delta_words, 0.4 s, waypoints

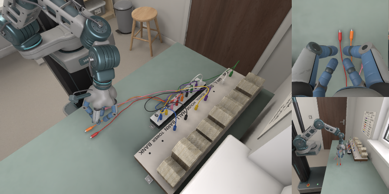R -207 567 334, -27 94 -21, 7 24 97, 23, tips 0 -21 157, 21 0 157, 0 21 158, -21 0 157. Camera 1404, -4 80 60, 100 5 0

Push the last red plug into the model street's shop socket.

R left 4 down 23 near 4 tipaway 0t500500500i501500500m500500500r500500500
